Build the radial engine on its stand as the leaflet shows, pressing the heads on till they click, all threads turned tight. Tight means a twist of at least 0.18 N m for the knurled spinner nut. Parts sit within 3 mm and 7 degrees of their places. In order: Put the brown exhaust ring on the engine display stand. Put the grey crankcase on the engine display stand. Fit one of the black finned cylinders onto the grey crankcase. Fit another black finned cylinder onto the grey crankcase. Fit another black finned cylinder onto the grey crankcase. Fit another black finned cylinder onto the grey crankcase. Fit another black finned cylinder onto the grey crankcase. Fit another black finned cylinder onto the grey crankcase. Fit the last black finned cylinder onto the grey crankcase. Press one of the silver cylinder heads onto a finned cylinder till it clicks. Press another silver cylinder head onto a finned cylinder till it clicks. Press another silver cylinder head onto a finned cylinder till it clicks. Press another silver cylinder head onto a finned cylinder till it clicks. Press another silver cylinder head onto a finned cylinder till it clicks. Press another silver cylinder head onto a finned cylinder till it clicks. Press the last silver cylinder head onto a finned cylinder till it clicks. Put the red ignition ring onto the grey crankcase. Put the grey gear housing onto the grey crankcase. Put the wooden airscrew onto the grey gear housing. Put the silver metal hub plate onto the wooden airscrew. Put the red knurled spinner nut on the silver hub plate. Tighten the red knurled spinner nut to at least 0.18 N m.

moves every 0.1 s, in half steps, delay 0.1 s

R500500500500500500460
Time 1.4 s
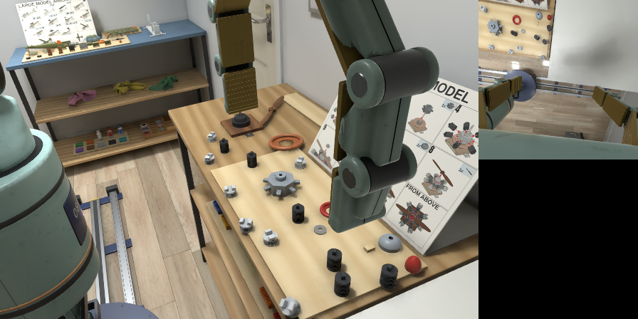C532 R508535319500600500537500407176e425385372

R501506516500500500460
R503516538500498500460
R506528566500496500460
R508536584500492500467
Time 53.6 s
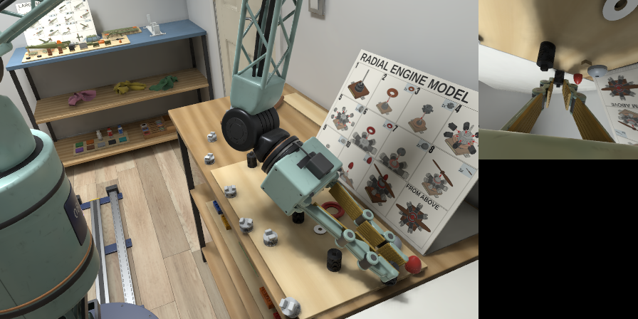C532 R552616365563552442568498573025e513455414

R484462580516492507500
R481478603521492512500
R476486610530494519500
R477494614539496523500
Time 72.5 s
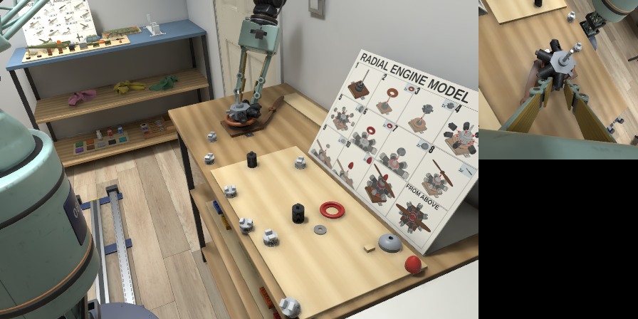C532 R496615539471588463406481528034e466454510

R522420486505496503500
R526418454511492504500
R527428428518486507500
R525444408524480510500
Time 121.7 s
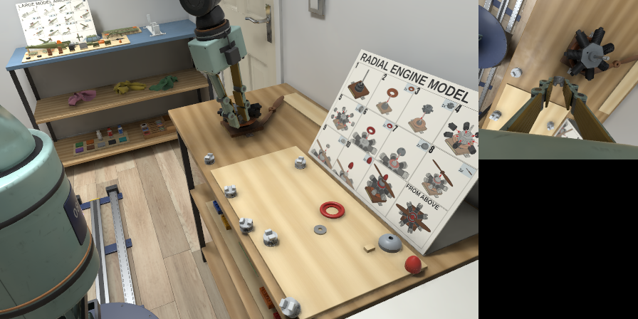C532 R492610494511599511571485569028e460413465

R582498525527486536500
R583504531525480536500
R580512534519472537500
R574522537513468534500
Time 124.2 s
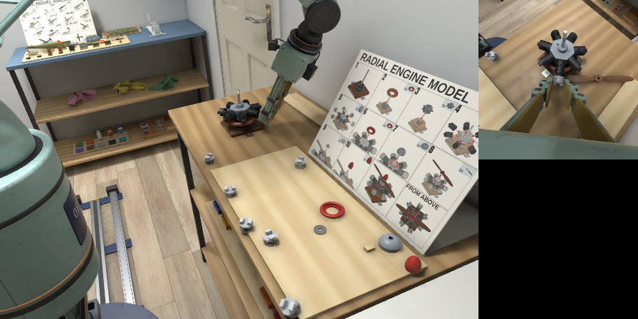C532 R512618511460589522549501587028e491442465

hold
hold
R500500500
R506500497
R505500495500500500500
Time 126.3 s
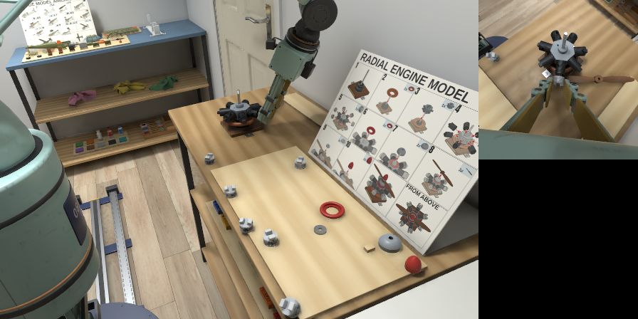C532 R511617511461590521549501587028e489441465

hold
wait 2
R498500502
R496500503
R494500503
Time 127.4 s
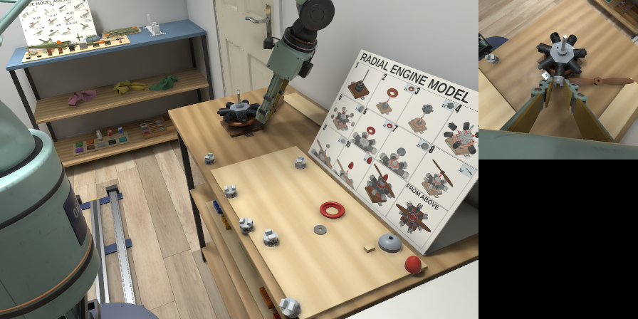C532 R510617512461590521549501587028e489440466

hold
R498502500
R502500498
R511500494
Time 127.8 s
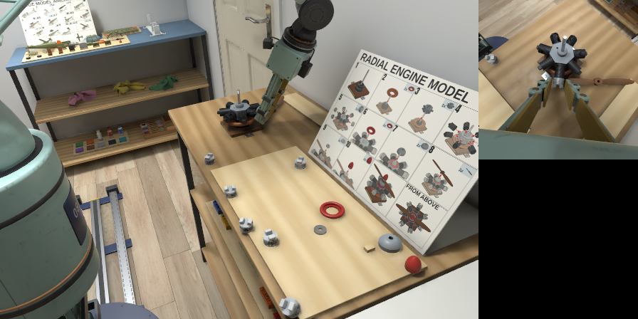C532 R509617512461590521549501587036e489440466

R524498487500498500500
R530498484500496500500
R528498487500496500500
R517500491500496500500
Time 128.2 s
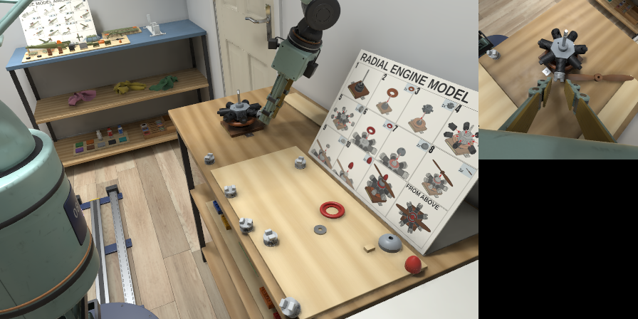C532 R514617509461590520548501588036e491442464

hold
hold
hold
hold
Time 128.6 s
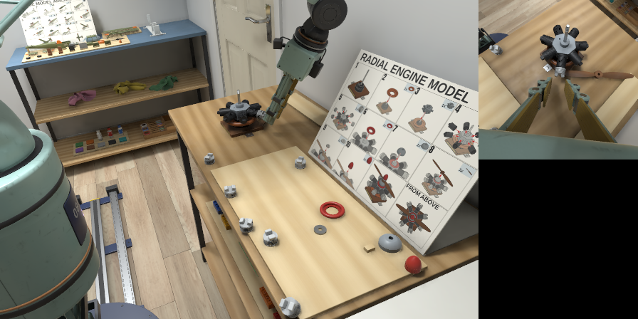C532 R516617509461590520546501589036e491442464

hold
R500500498
hold
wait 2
R500500500500500500474
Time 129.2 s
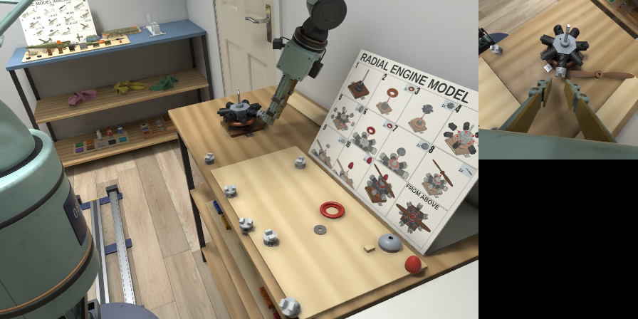C532 R516617508461590520546501589036e491442464

hold
hold
hold
hold
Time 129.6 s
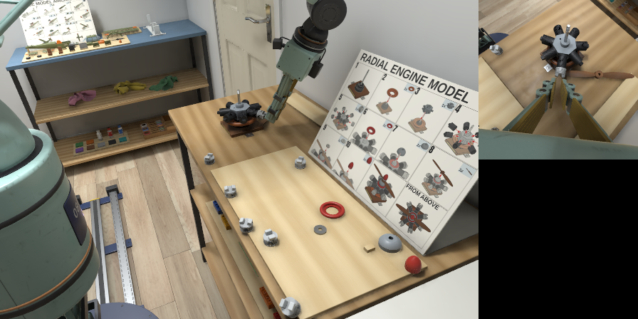C532 R516617508461590520546501589010e491442464

hold
R498500502
R495502505
R493502505
R495500505
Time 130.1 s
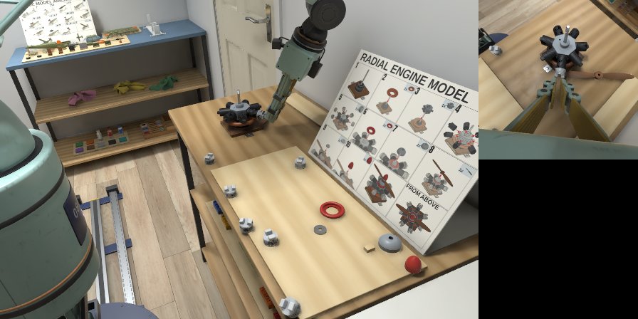C532 R515617509461590520546501589010e491442464

R495498505
R493498505
R493498505
R493498505
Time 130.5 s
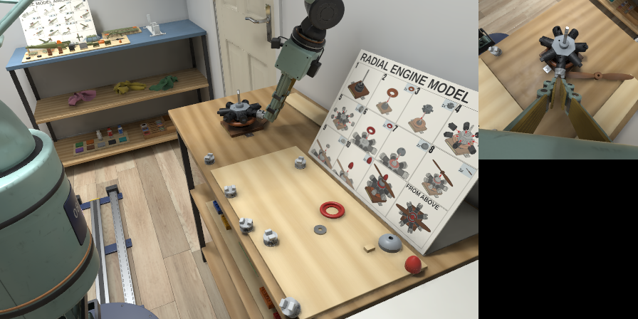C532 R515616509461590520547501588010e490441464

hold
hold
R489502506
R487502507
R485502507
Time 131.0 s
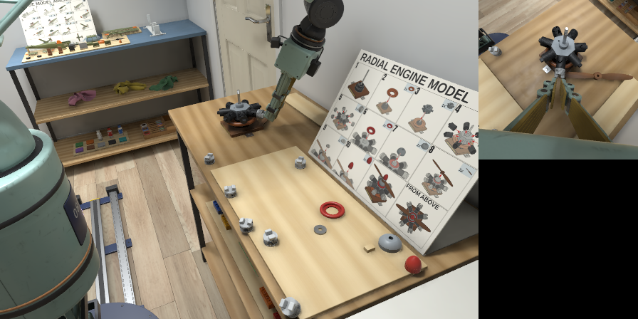C532 R515616510462590520547501588010e490441465

R485502507
hold
R485502507
hold
hold
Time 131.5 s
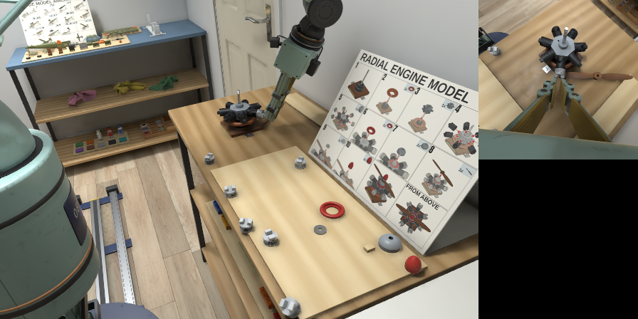C532 R515616510462590519547500588010e490441465

R483502507
R481500508
hold
hold
hold
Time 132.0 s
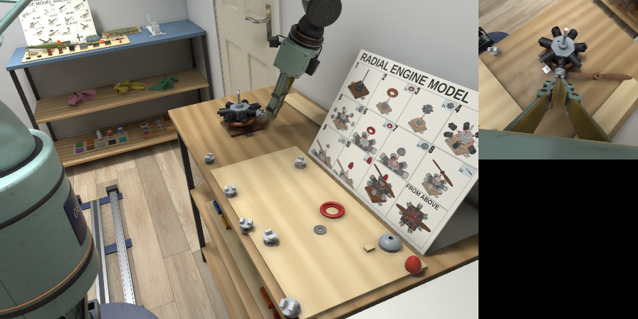C532 R515616510462591519547500588010e489440465

R491502504500500502500
R496500501500500500500
R496500503
R496500503
hold
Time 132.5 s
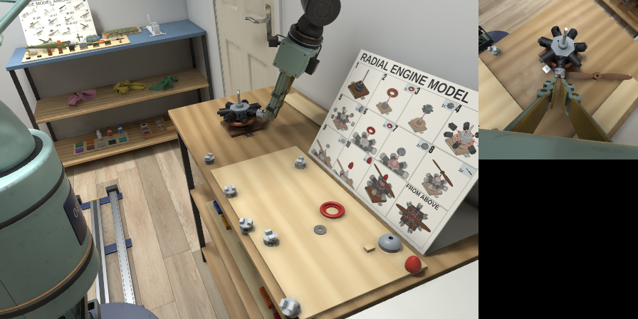C532 R515616510463591519547500589010e489440465

hold
R509484492502504500526
R523470481503508495500
R528464462505516481500
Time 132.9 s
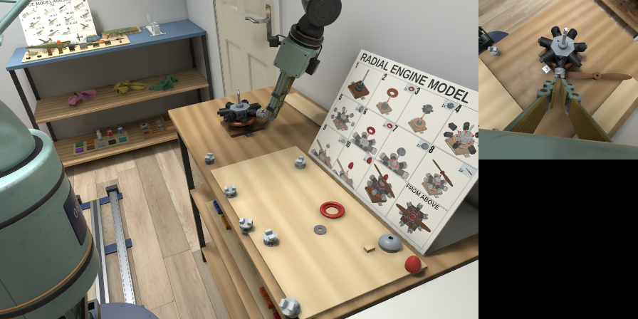C532 R516614509464591520548499588010e488437462

R521474447502522465500
R509480439498524456500
R501488439491522451500
R496496438481518453500
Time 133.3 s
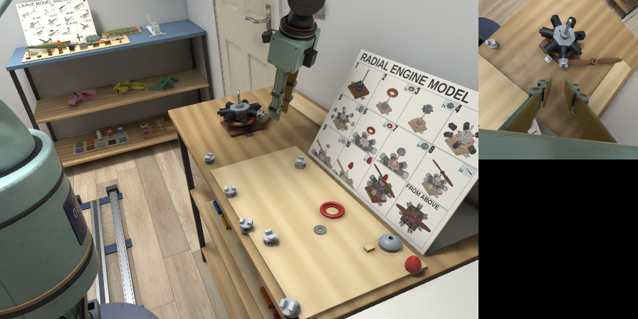C532 R520609500486596526558487580036e480425455

R490496437475514454500
R491500441473508452500
R489504441473504452500
R482514436469500453500
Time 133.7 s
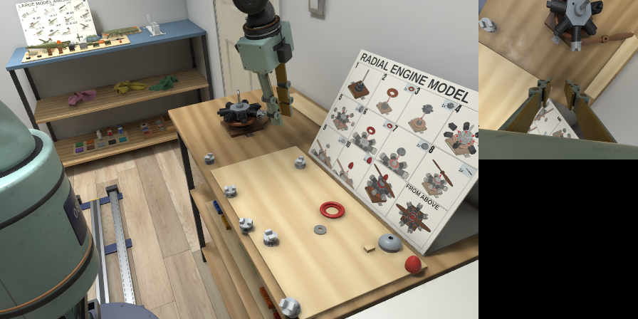C532 R520607487525596511559476577036e465414460

R488514437463500456500
R489506443459498457500
R492506447457494457500
R495506452456492459500
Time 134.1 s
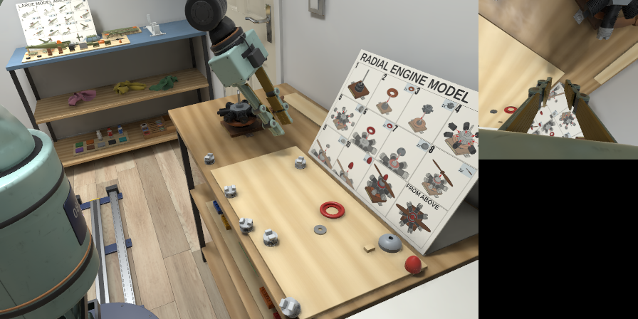C532 R517609474553584492550477583036e463422477

R498508456454492462500
R502512459455492466500
R507516462457492467500
R513524469465494474500
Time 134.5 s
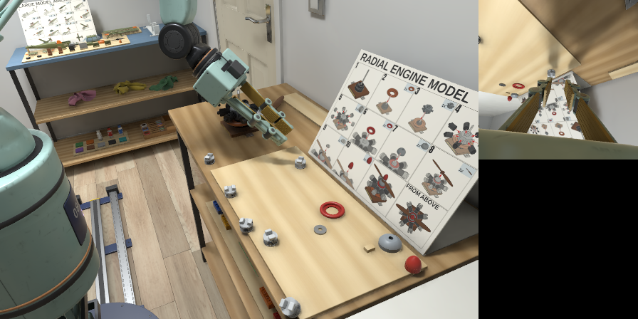C532 R517611465572565475539491591036e467442498

R522534478476500480500
R519532484488502488500
R509518494
hold
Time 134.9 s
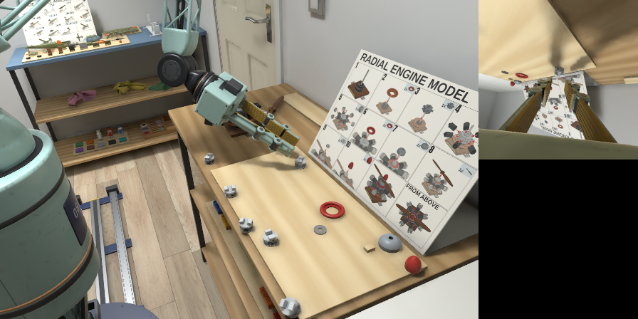C532 R521616460579552468538499593036e473457506

hold
hold
hold
R509512496
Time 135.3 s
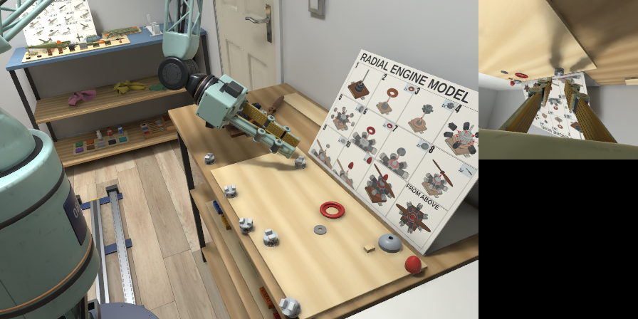C532 R521616460579552468538499593036e473458506

R517526493
R522534490
R521532490
R519524492500500500500
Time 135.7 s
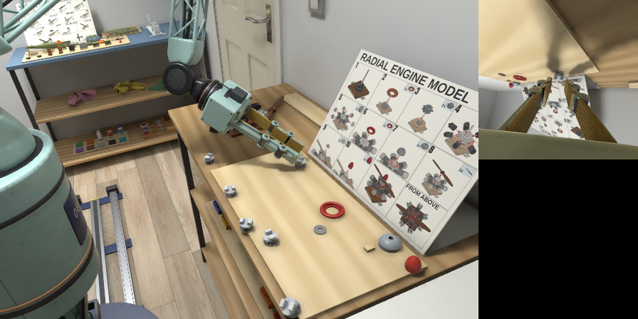C532 R524622459579552468538500593036e478464505

R513518495
R506508497500500500500
hold
R500500500
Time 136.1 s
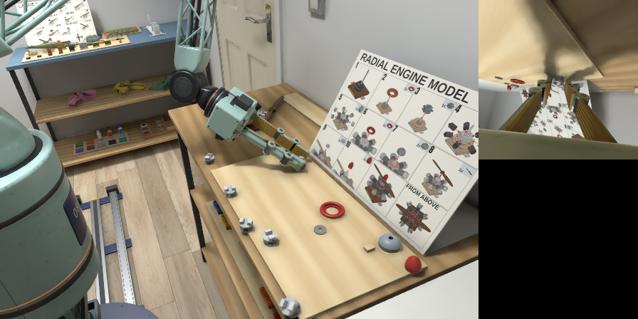C532 R527625458579552467538500592036e481467504

hold
hold
hold
R500500500500500500490
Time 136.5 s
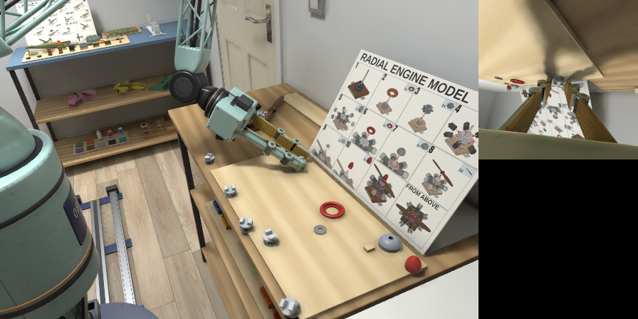C532 R527625458579552467538500592036e481467504

hold
hold
hold
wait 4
R500472502504502499500
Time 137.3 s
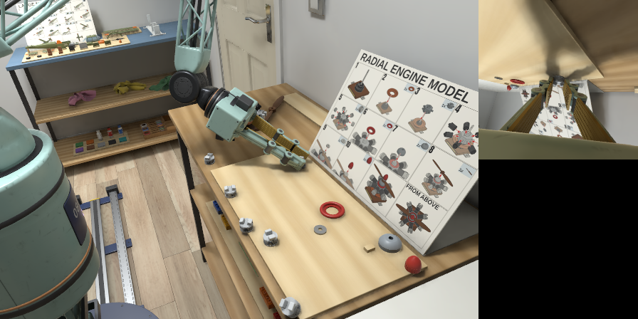C532 R527625458579552467538500592028e481467504

R499444506507504495500
R495420515518512486500
R493414530527522479500
R491420536531530472500
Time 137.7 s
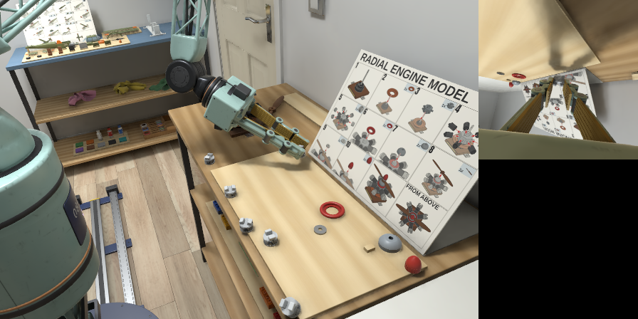C532 R527613460580550468543489589028e472452503

R491436540535532467500
R492452542535532467500
R489456541537534467500
R490462543537534469500
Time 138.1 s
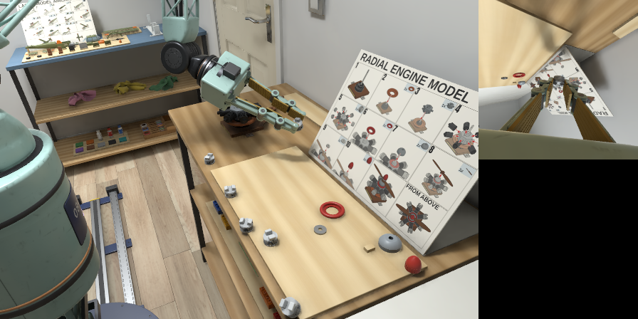C532 R524599469582541461556456571028e459446509

R492468542537532469500
R490470545537530469500
R488474547539530470500
R488478547539530470500
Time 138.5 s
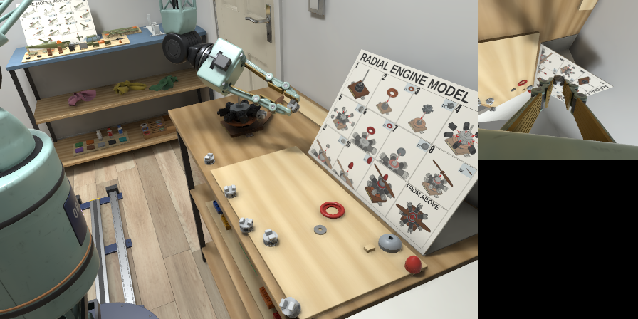C532 R522592478580536452556428540028e450444514

R488480547539530470500
R490484547539530470500
R490484547539530470500
R490488547539530470500
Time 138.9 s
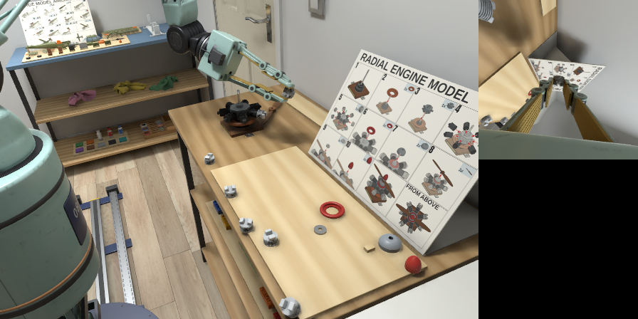C532 R520588488576534444543410504028e444443518

R489490549540530472500
R489492549538530473500
R488494547537532471500
R488498547537534471500
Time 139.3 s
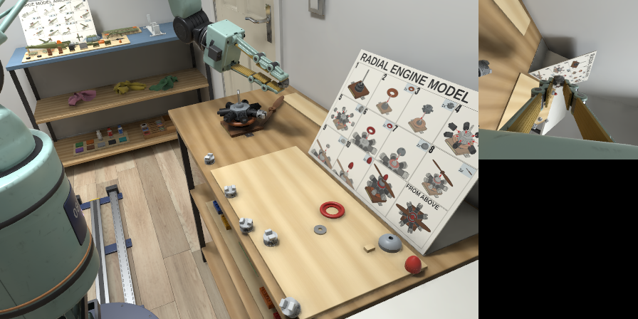C532 R517586498569536437521407469028e440444521

R489498549538534473500
R489500549536534473500
R490502547536534473500
R488504547534536473500
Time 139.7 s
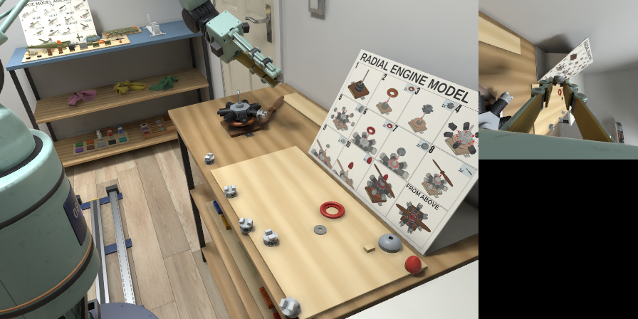C532 R515586508559540430490418444028e439446523

R488506547534538473500
R489508549534538473500
R490510547532540476500
R490510547532540476500
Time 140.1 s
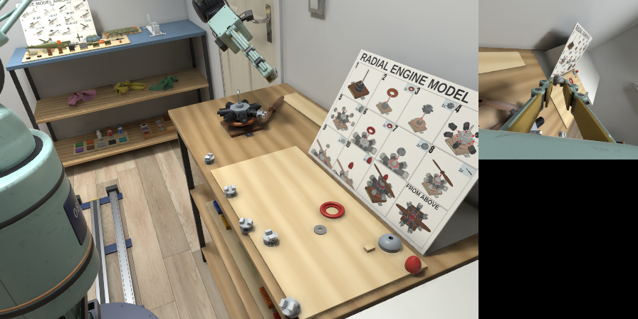C532 R512587519547548426457439433028e440449525

R490514547530542476500
R488514547530544476500
R488518547529544478500
R488520545527546481500
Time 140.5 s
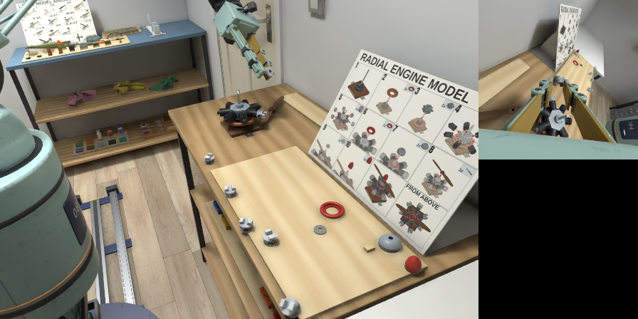C532 R510590529532557424428463441028e443454526

R488520547527546481500
R490524547527548483500
R488526545527548483500
R488528545526550485500
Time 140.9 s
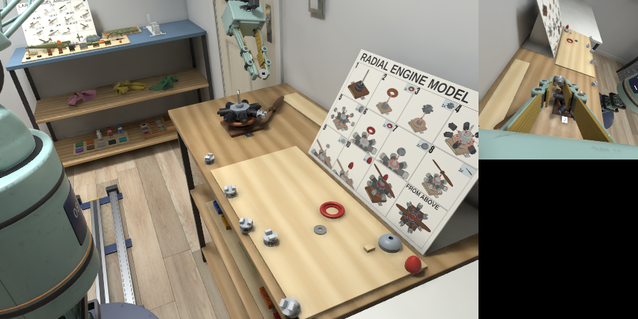C532 R507594540515568428407484466028e448459526

R486530545526550487500
R488534545524552489500
R488542543524552489500
R486558545523550492500
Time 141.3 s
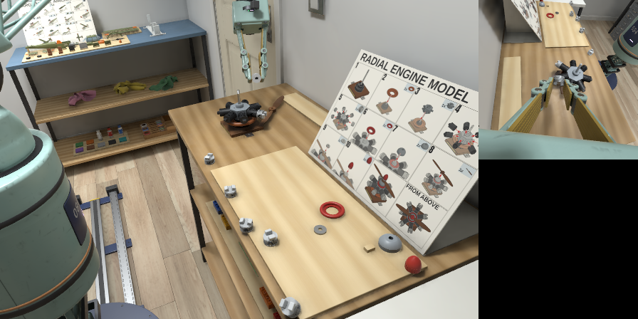C532 R504600548500577436400497496028e453462526

R481570542521546492500
R484572521515530495500
R484560493510514500500
R491532485
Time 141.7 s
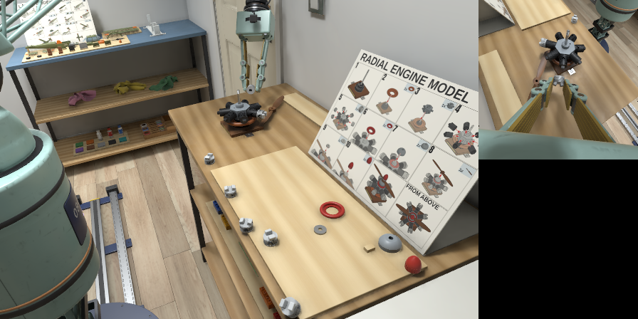C532 R500614556486585448404501528028e459469525

R499512494
hold
hold
R495504493498498500500
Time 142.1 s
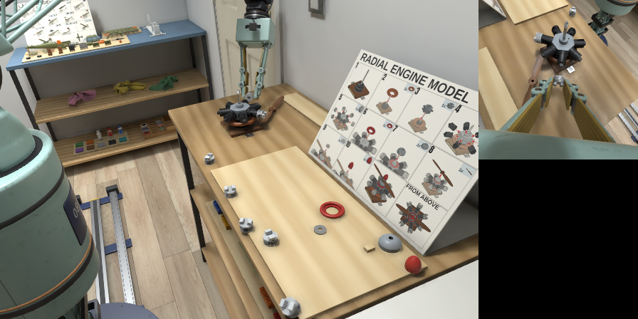C532 R499617555485586450404500529028e459468525

R489506486496496501500
R488506480
R491500475
R493498475
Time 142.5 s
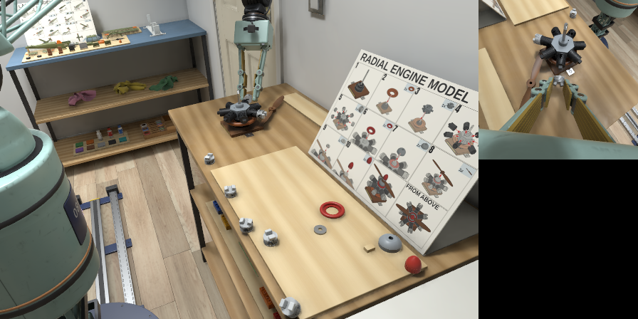C532 R498618552486585449404500527028e458467524

R495498483
R495500487
R498500490
R498500490
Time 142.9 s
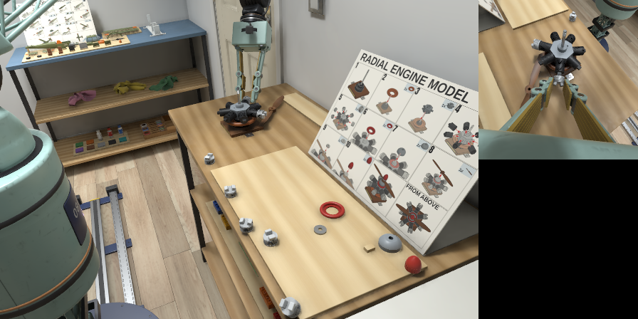C532 R496618548486585449404500527028e458464523

R499500492
hold
R500502498
hold
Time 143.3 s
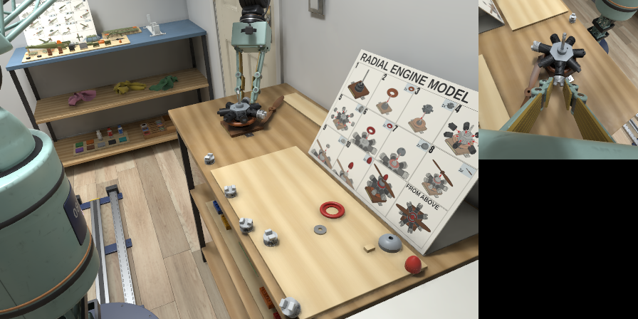C532 R496618547486585449404500527028e458464522

hold
R503498495502502500500
R505496493504504499500
R504496491
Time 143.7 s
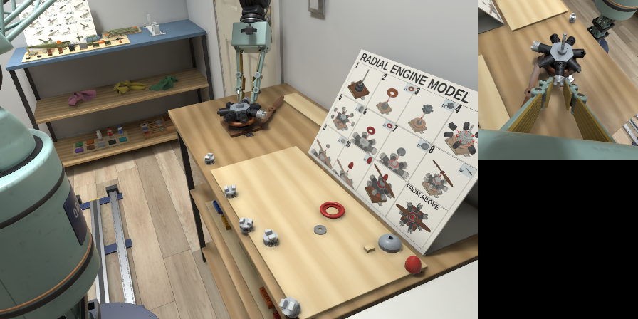C532 R497618546485585450404500528028e459462521

R500498492502502500500
hold
hold
hold
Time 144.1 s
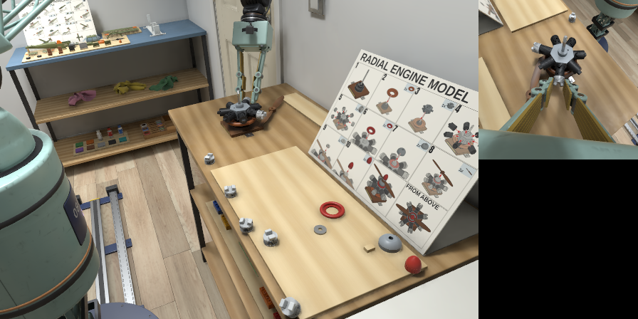C532 R497617545485586451404500529028e459461520

R498500498498500500508
hold
hold
R500502498500500500500
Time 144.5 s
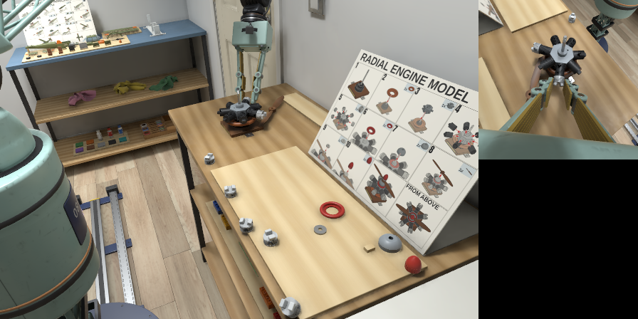C532 R497617545485586450404500529036e459461521

hold
R502500510500502500500
R506498523
R510500531500504500500
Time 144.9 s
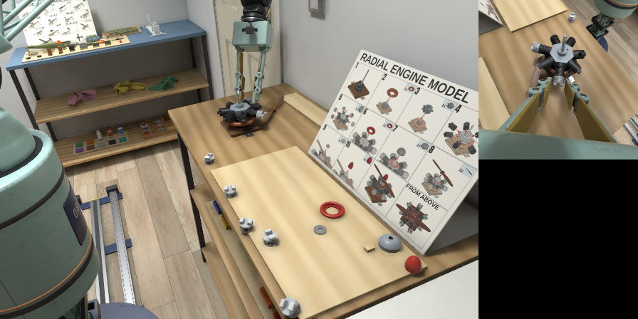C532 R497617547485586451405500530036e459463521

R508500531500504500500
R506500521500504500500
hold
hold
